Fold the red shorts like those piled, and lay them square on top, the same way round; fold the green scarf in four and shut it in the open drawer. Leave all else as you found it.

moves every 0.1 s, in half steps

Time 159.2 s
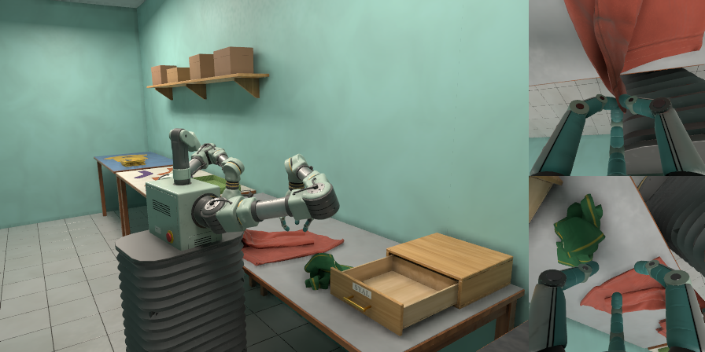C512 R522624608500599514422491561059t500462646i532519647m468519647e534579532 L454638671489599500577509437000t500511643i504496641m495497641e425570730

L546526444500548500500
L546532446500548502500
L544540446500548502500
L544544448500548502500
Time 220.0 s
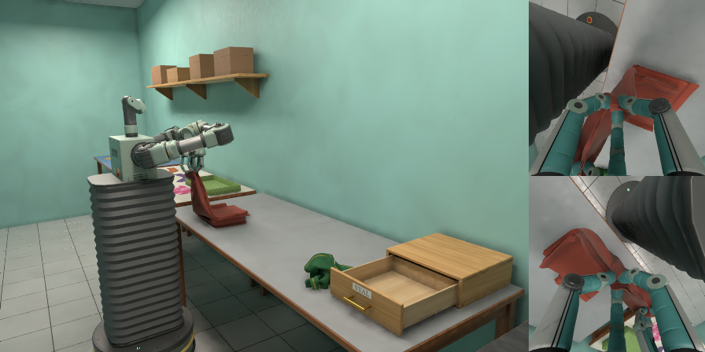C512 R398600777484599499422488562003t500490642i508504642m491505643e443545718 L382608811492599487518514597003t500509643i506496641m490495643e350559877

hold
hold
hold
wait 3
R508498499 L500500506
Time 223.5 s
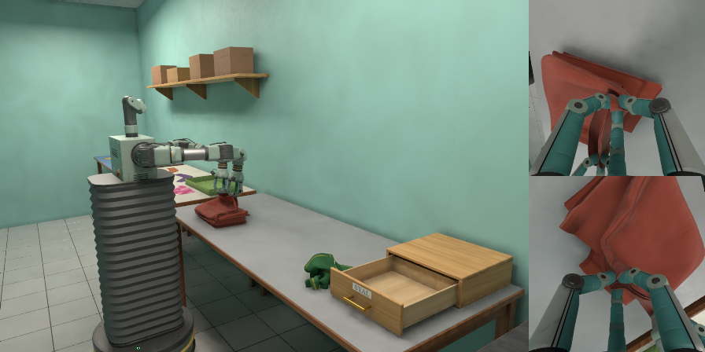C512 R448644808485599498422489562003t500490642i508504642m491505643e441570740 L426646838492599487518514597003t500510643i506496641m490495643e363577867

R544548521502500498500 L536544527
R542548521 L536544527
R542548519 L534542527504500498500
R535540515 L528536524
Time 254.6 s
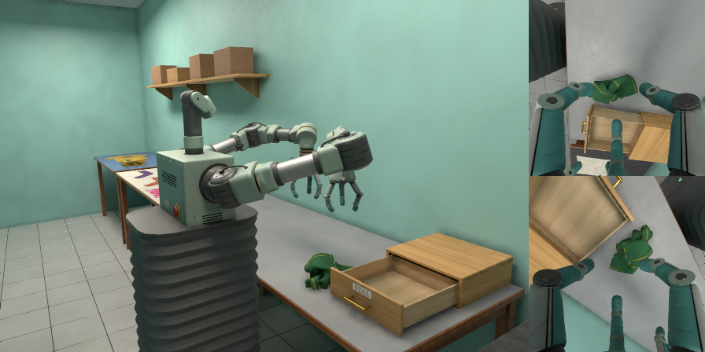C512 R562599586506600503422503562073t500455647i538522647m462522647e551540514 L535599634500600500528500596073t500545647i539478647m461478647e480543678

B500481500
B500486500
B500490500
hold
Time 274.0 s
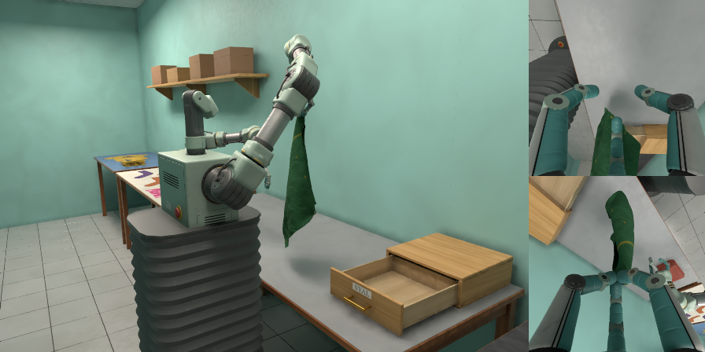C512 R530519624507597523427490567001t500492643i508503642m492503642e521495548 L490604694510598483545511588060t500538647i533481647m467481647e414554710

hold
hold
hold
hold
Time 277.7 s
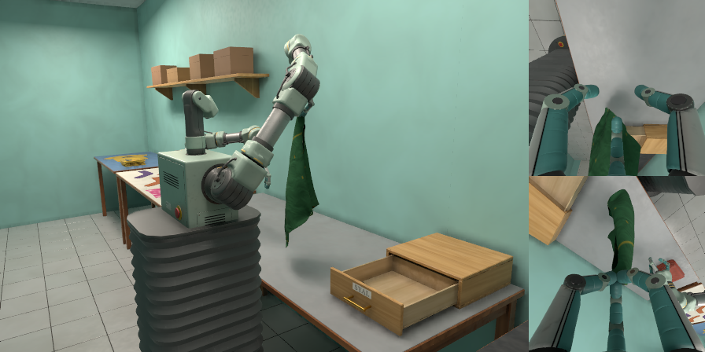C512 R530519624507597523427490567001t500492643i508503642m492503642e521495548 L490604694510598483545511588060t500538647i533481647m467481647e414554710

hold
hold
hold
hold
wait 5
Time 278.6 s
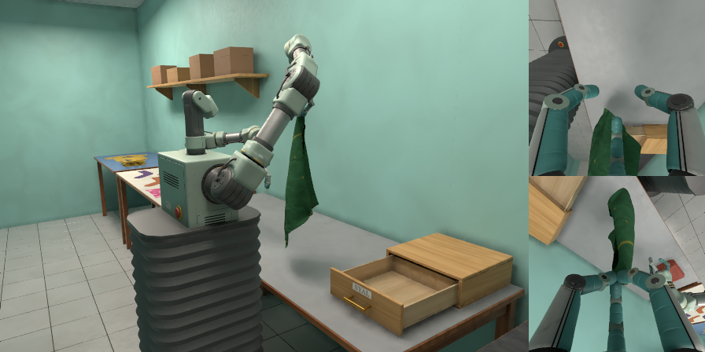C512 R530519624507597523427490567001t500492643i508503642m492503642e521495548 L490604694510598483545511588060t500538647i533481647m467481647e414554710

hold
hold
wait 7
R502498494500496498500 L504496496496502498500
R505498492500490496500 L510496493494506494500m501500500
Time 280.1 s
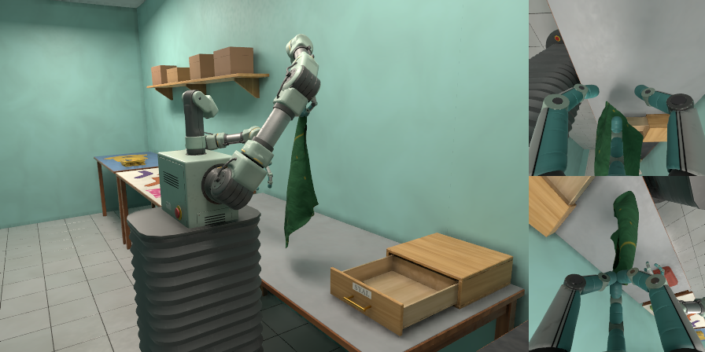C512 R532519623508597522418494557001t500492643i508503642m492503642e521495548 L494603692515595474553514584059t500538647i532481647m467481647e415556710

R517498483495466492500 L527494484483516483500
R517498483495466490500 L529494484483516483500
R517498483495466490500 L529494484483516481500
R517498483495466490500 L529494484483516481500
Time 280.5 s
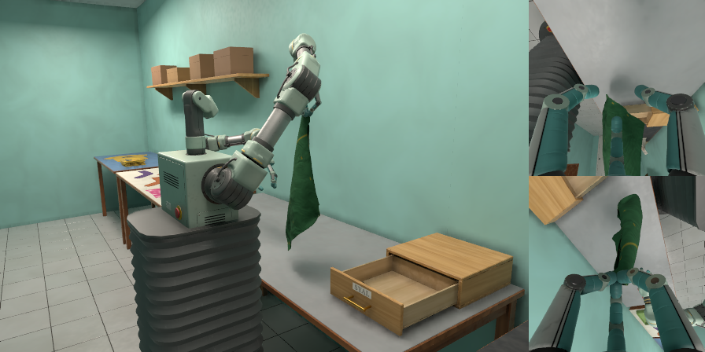C512 R535519621509597521409500541001t500492643i508503642m492503642e522495546 L499603690521591464561517577059t500538647i532481647m468481647e416558710

R517498483495468492500 L529494484483516481500
R519498485495468492500 L529494484483518483500
R519498485495468492500 L529494484483518483500
R519498485495466490500 L529494484483518483500
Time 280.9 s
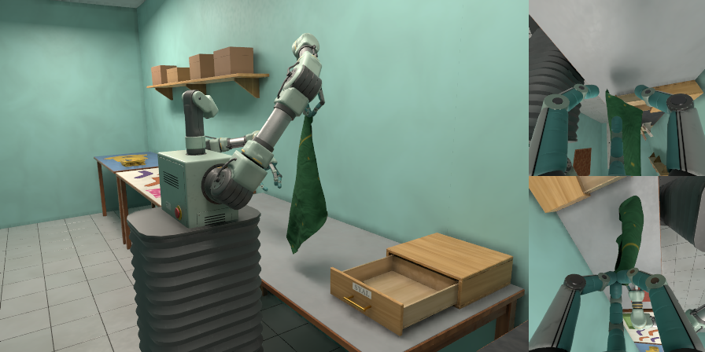C512 R538519619509598520403504525001t500492643i508503642m492503642e522495545 L503602687525585453570518569059t500538647i532481647m468481647e418561710

R517498483497466490500 L529494484483516483500
R517498483497466490500 L529494486483516481500
R517498483495466490500 L529494484483516481500
R517498483495466490500 L529494484483516481500t500499500m501501500
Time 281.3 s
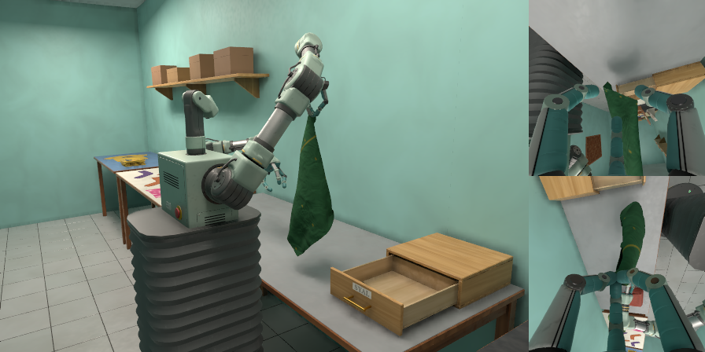C512 R541519617511597520401510506001t500492643i508503642m492503642e523495544 L508601685528577443577517561059t500538647i532481647m468481647e421564710

R517498483495468490500 L529494484483516483500
R517498485495468492500 L529494484483516483500
R517498483495466492500 L529496484483516483500
R517498483495466492500 L529494484483518483500
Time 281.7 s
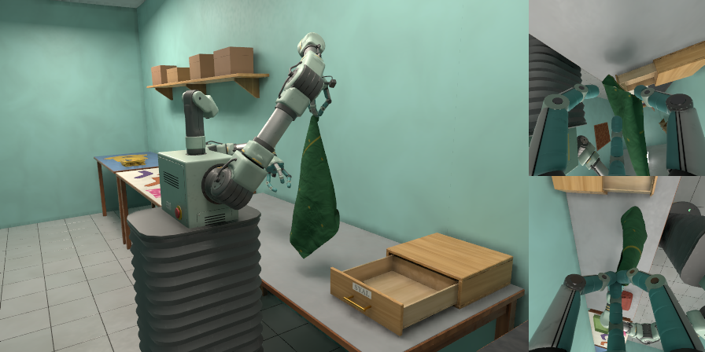C512 R543519615512597519401513491001t500492643i508503642m492503642e523495543 L512601683529570435583516554058t500537647i532481647m468482647e426567710

R517498483495466490500 L529496484483518483500
R517498483495466490500 L529494484483518483500
R517498485495466490500 L529496484483516481500
R517498485495466490500 L529494484483516481500i499501500
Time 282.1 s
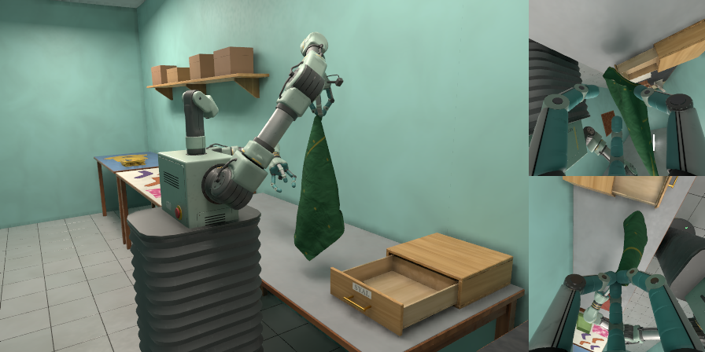C512 R546519613513597519405518473001t500492643i507503642m492503642e523495541 L517600681528561426589513544058t500537647i532481647m468482647e431570709

R517498485495468492500 L529496484483516483500
R517498483495468492500 L531494482483516483500
R517498483495468492500 L531494482483516483500
R517498483497466490500i471485474 L531494482483516483500
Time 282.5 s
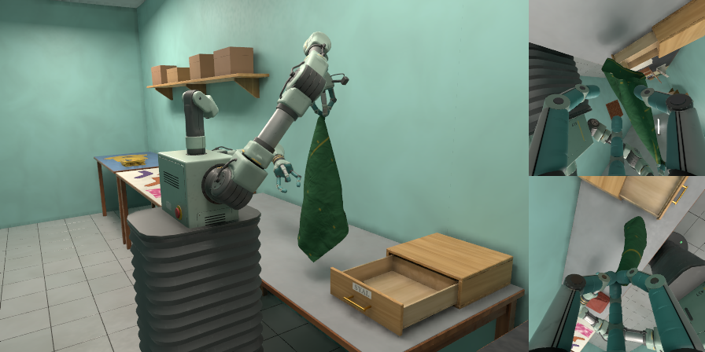C512 R549519612514597518412520456001t500491643i507503642m491502642e524495540 L522600679526551418593508535057t500537647i532482647m468482647e438573707

R517498483497466490500 L529496482483516483500
R517498483497466490500 L529494484483516483500
R513498485495472492500 L525496484485514485500
R511498487496478494500 L519496487489512487500
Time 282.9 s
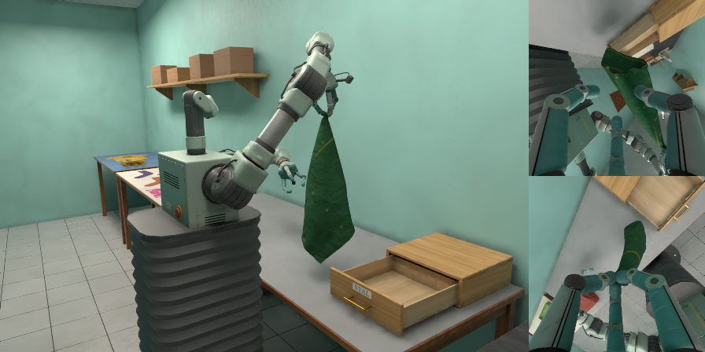C512 R552519609515597519424524440001t500491643i507502642m491502642e525495538 L527599676523540411597502526057t500537647i532482647m468482647e446576704

R505498490498486496500 L511496489
hold
L502496494498502498500
hold
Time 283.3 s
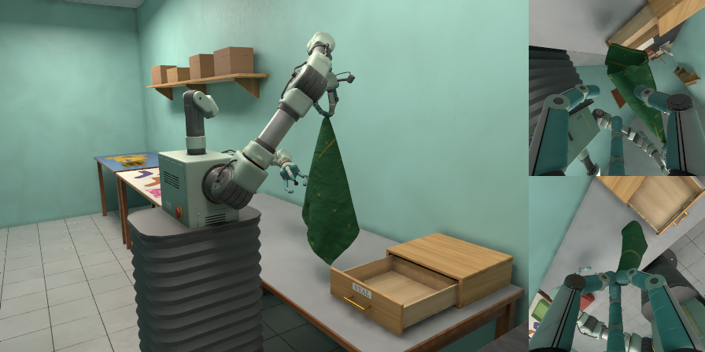C512 R553519609515597519427524436001t500491643i507502642m491502642e525495538 L528599676521537410597500523057t500537647i532482647m468482647e449576703

hold
hold
hold
hold
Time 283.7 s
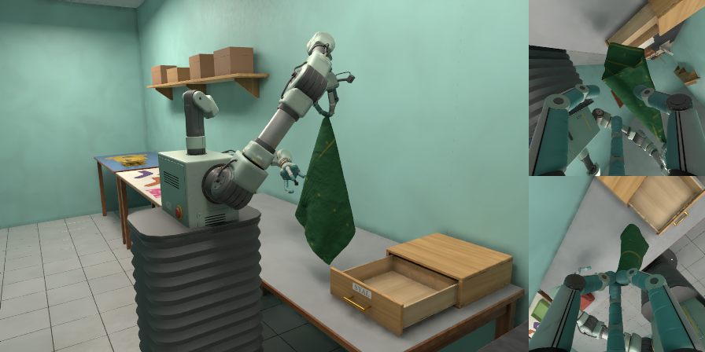C512 R553519609515597519427524436001t500491643i507502642m491502642e525495538 L528599676521537409597500523057t500537647i532482647m468482647e449576703

hold
hold
hold
hold
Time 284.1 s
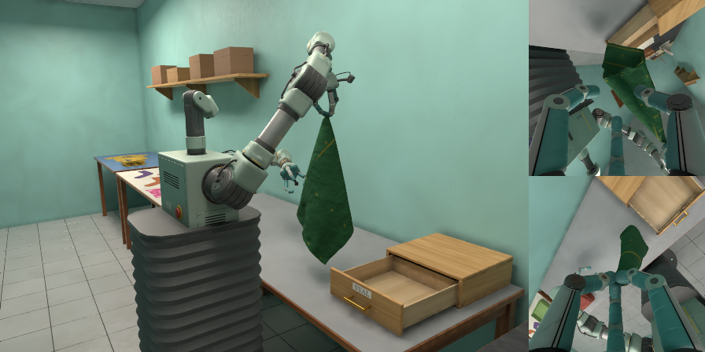C512 R553519609515597519427524436001t500491643i507502642m491502642e525495538 L528599676521537410597500523057t500537647i532482647m468482647e449576703

hold
hold
hold
hold
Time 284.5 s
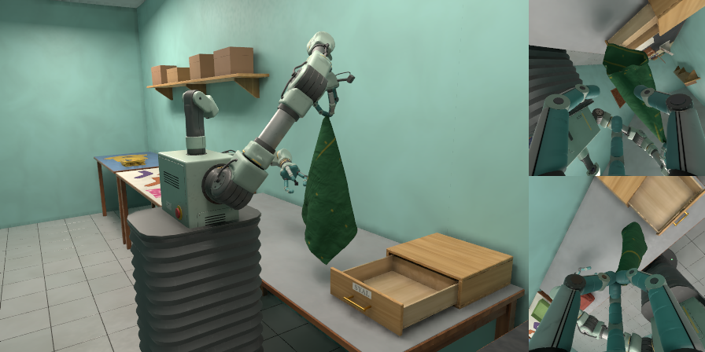C512 R553519609515597519427524436001t500491643i507502642m491502642e525495538 L528599676521537410597500523057t500537647i532482647m468482647e449576703

hold
hold
hold
hold
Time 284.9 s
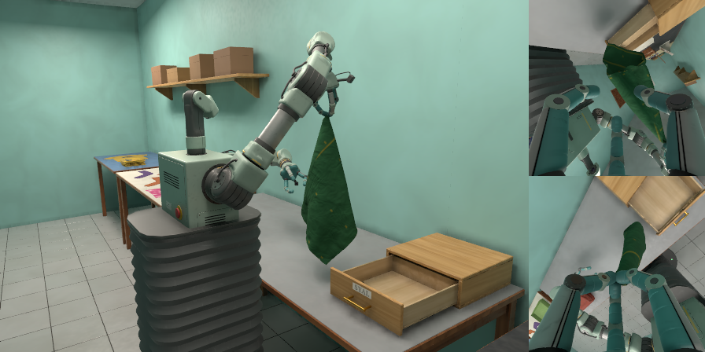C512 R553519609515597519427524436001t500491643i507502642m491502642e525495538 L528599676521537410597500523057t500537647i532482647m468482647e449576703

hold
hold
hold
hold
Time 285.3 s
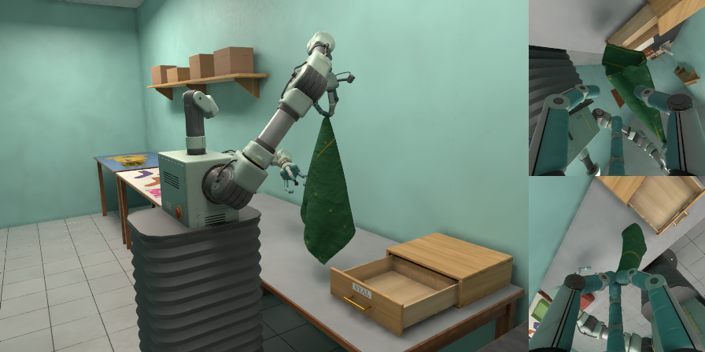C512 R553519609515597519427524436001t500491643i507502642m491502642e525495538 L528599676521537410597500523057t500537647i532482647m468482647e449576703

hold
hold
hold
hold
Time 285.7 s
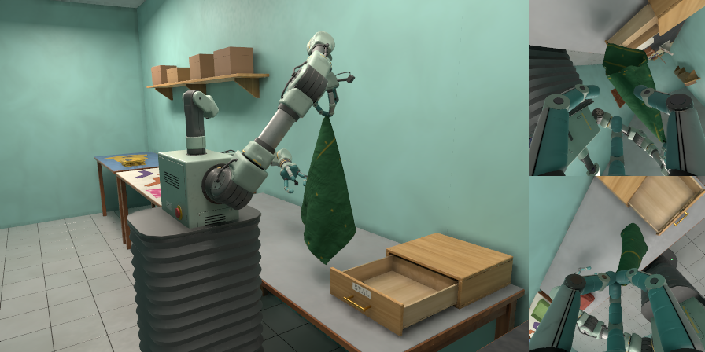C512 R553519609515597519427524436001t500491643i507502642m491502642e525495538 L528599676521537410597500523057t500537647i532482647m468482647e449576703

hold
hold
hold
hold
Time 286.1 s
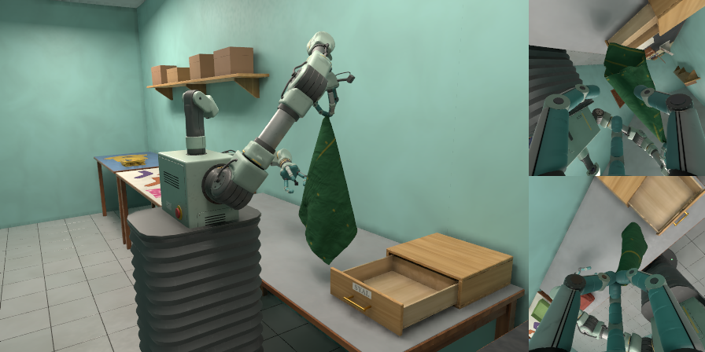C512 R553519609515597519427524436001t500491643i507502642m491502642e525495538 L528599676521537410597500523057t500537647i532482647m468482647e449576703

hold
hold
hold
hold
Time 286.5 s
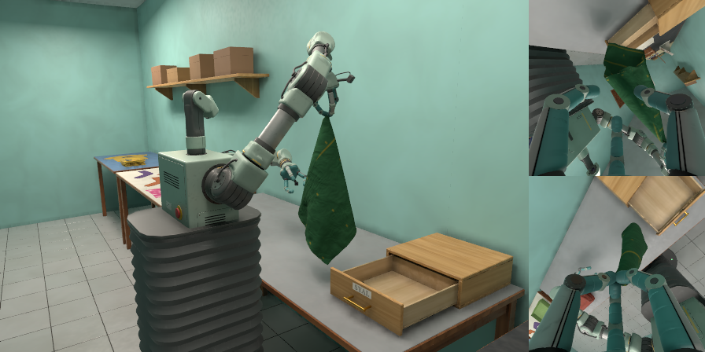C512 R553519609515597519427524436001t500491643i507502642m491502642e525495538 L528599676521537410597500523057t500537647i532482647m468482647e449576703

hold
hold
hold
hold
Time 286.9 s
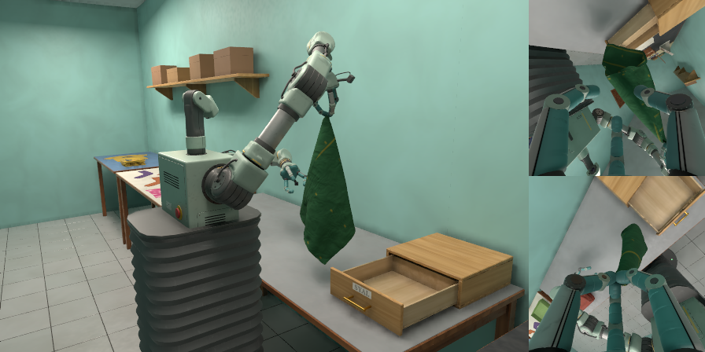C512 R553519609515597519427524436001t500491643i507502642m491502642e525495538 L528599676521537410597500523057t500537647i532482647m468482647e449576703

hold
hold
hold
hold
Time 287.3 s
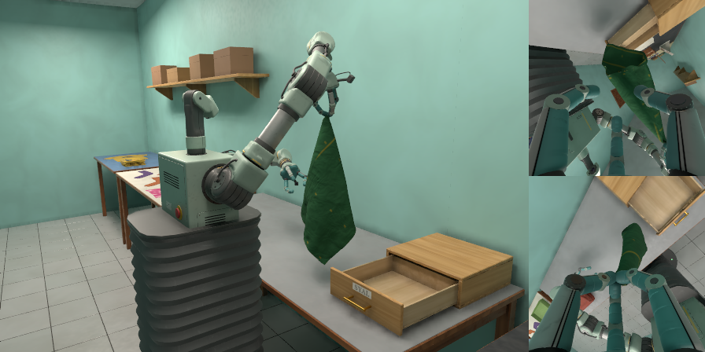C512 R553519609515597519427524436001t500491643i507502642m491502642e525495538 L528599676521537410597500523057t500537647i532482647m468482647e449576703

hold
hold
hold
hold
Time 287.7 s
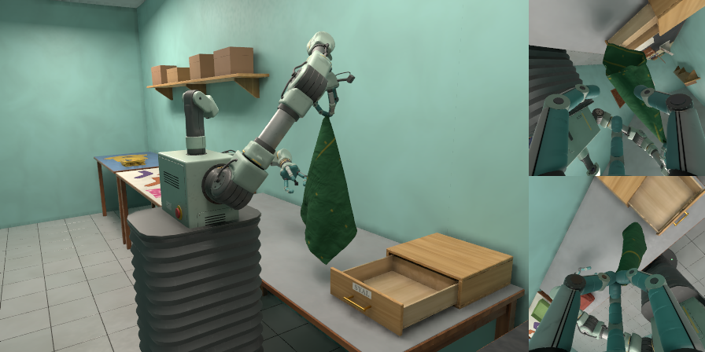C512 R553519609515597519427524436001t500491643i507502642m491502642e525495538 L528599676521537410597500523057t500537647i532482647m468482647e449576703

hold
hold
hold
hold
hold
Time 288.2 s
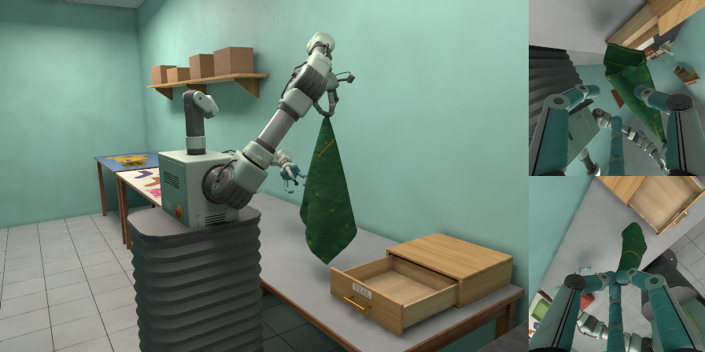C512 R553519609515597519427524436001t500491643i507502642m491502642e525495538 L528599676521537410597500523057t500537647i532482647m468482647e449576703

hold
hold
hold
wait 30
R500496496500496500500 L499500490494500504500
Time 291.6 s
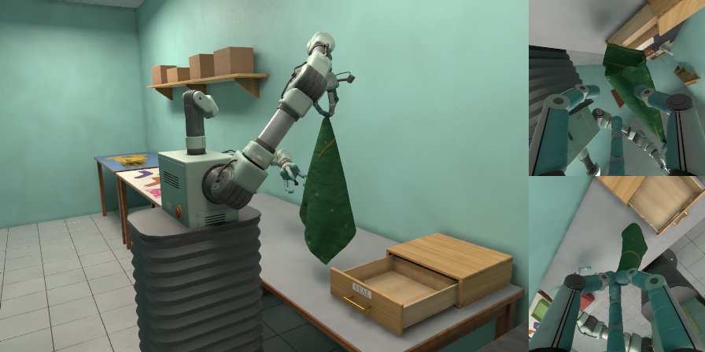C512 R553519609515597519427524436001t500491643i507502642m491502642e525495538 L528599676521537410597500523057t500537647i532482647m468482647e449576703

R500494496500494500500 L501502482489498511500
R498492496500488500500 L502506472479498518500
R498490496500486500500 L503508464472498524500
R498488496500482498500 L505510458466498529500
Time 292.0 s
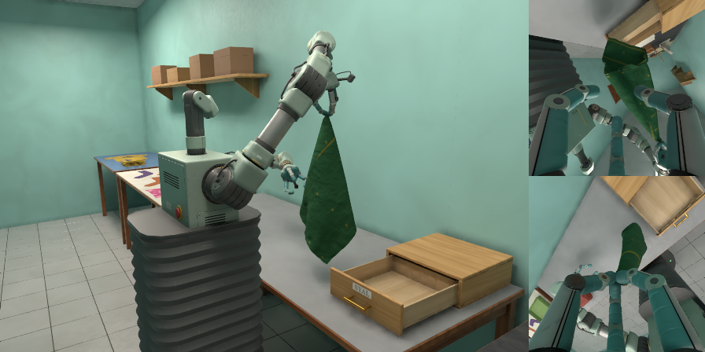C512 R553519609514597520430524433001t500491643i507502642m491502642e525495538 L528600673520531407597509523057t500537647i532482647m468482647e451579702

R500486496500482498500 L506510453464498531500
R500486496500482498500 L504512454462498531500
R498486496500482498500 L504512454462498531500
R498486496500480498500 L504512454462498531500
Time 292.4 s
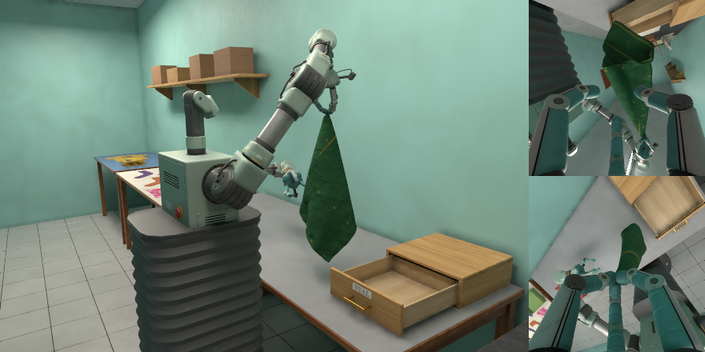C512 R553517609513597521437524426001t500491643i507502642m491502642e524495539 L529601666517515403593529521057t500537647i532482647m468482647e453585699

R498486496500480498500 L502512454462498531500
R498486496498480500500 L502510454462498531500
R498486496498482500500 L500510454462498531500
R498488496500482500500 L502510454464498531500
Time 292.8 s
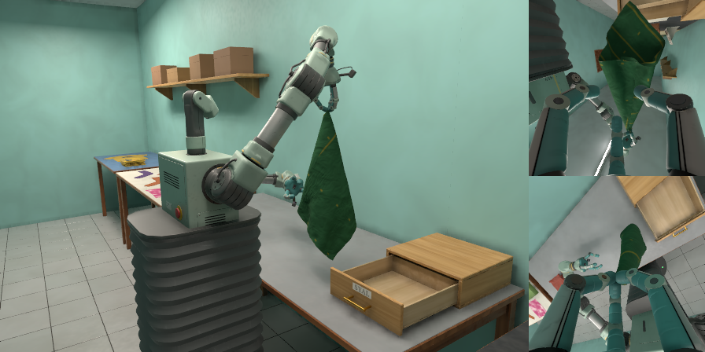C512 R553515609512597521445524420001t500491643i507502642m491502642e523494540 L530603660517498401587548514057t500537647i532482647m468482647e453593697

R498488496500482498500 L500512454462498531500
R498488496500480498500 L500512454462498531500e495544486
R498488496500480498500 L501512456462498531500
R498488496500482498500 L501510456464504531500
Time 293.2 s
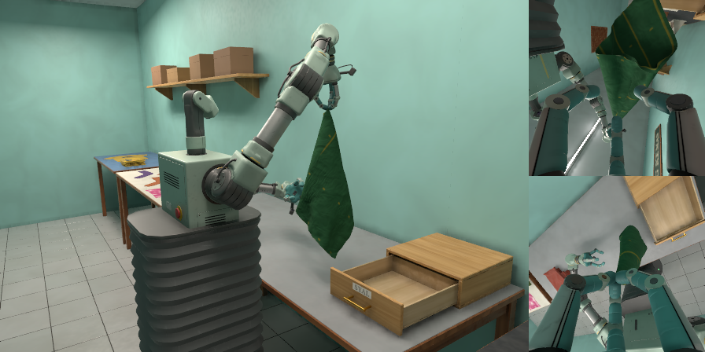C512 R553513609510597522454524415001t500491643i507502642m491502642e522494541 L531605653519481404577563503057t500537647i532482647m468482647e451600696

R498488496500484498500 L501510458466512531500
R498486496500484498500 L501510456466516529500
R500488496500484500500 L501510456468520529500
R500488496500484500500 L501510456466520529500
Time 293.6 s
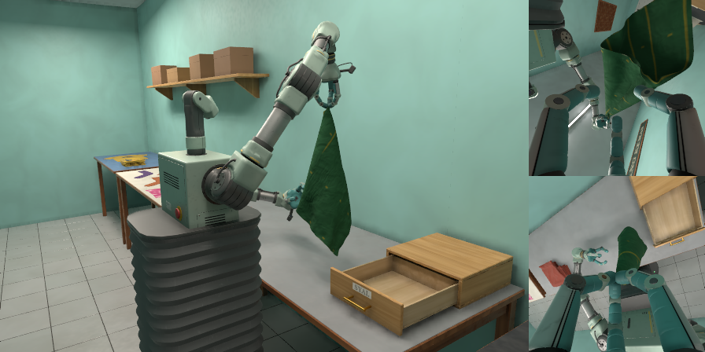C512 R553512609509597523462524411000t500491643i506501641m491502642e521494543 L531606647517467407566574486057t500537647i532482647m468482647e454606692

R498488496500484500500 L499510456468520529500
R498488496500484498500 L499510456466520529500
R496488496500486498500 L497510456468522529500
R498488496500486498500 L497510456466522529500
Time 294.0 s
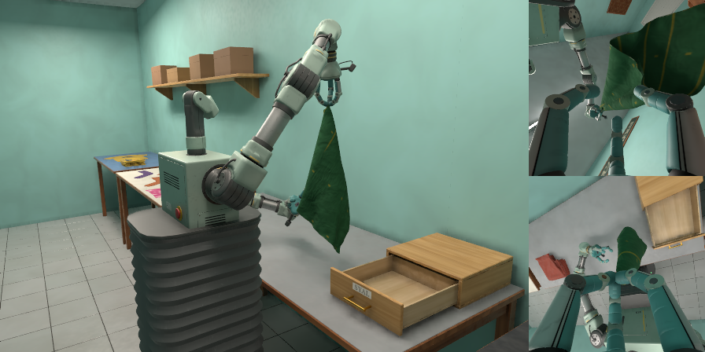C512 R553510609507597523469524408000t500491643i506501641m491502642e520494545 L531608641513453413551579466057t500537647i532482647m468482647e457611687

R498488496500486498500 L497510456466522529500
R498488496500484500500 L497510458466520529500
R496490498500484498500 L497508458466520529500
R496490498500484498500 L495508458468520529500
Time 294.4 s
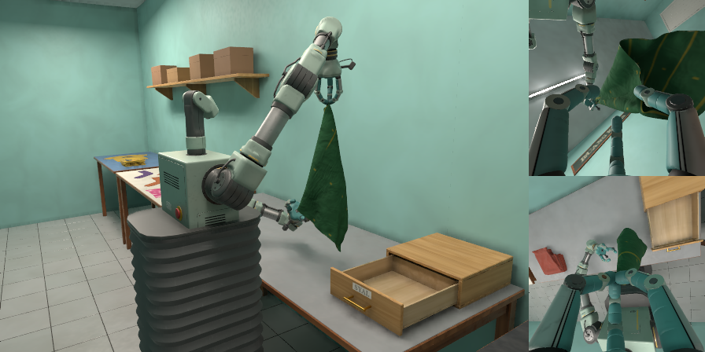C512 R553508609506597524477524406000t500491643i506501641m491502642e519493547 L531609635512440421534577447057t500537647i532482647m468482647e458617681

R496490498500484498500 L495510458468520527500
R496490496500486500500 L495508464472518524500
R498492496500490500500 L496506470477514520500
R498496496500494500500 L496502480
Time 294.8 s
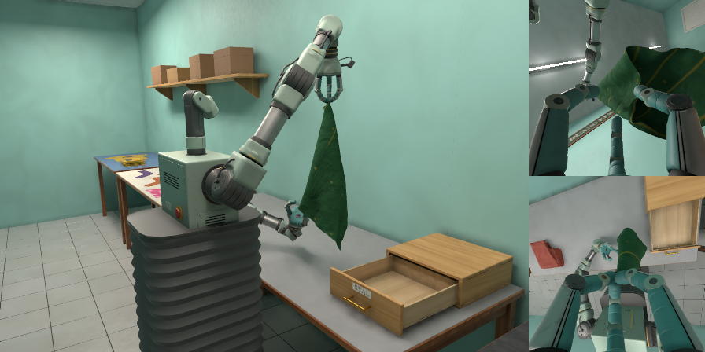C512 R553507609504597524484524404000t500491643i506501641m490502642e518493549 L531611630513430430518571432057t500537647i532482647m468482647e458622677

L495500488492504507500
hold
hold
L498496498
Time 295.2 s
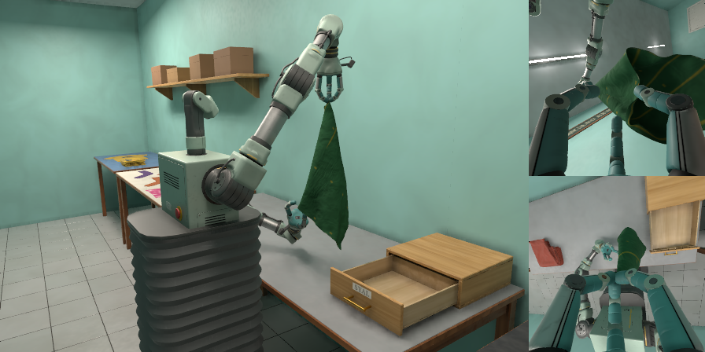C512 R553507609504597524486524404000t500491643i506501641m490501642e518493550 L530611629514428432514570430057t500537647i532482647m468482647e458624676

hold
hold
hold
R494500496
L498496500
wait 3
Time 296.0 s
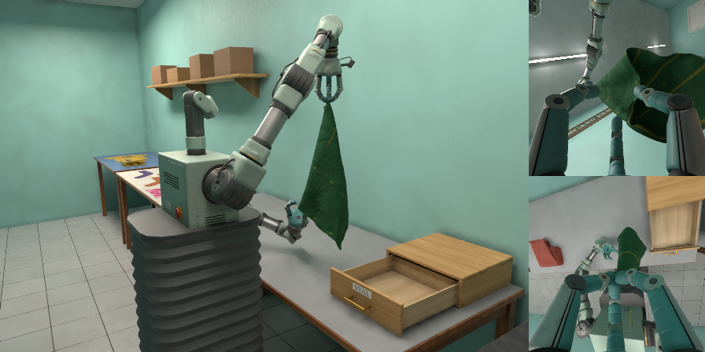C512 R553507609504597524486524404000t500491643i506501641m490501642e518493549 L530611629514428432514570430057t500537647i532482647m468482647e458624676

L498496498
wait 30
L499494486500502500500
L502492474
L507490455500504500500
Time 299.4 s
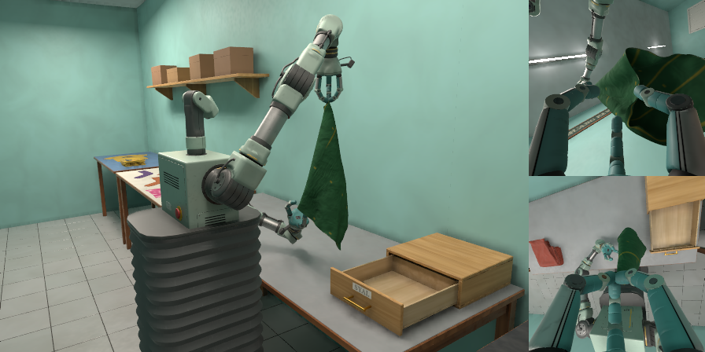C512 R553507609504597524486524404000t500491643i506501641m490501642e518493549 L531611627514428432514570430057t500537647i532482647m468482647e458624676

L512486443498506498500
L513484435498506498500
L513482435498506498500
L509482439500506500500
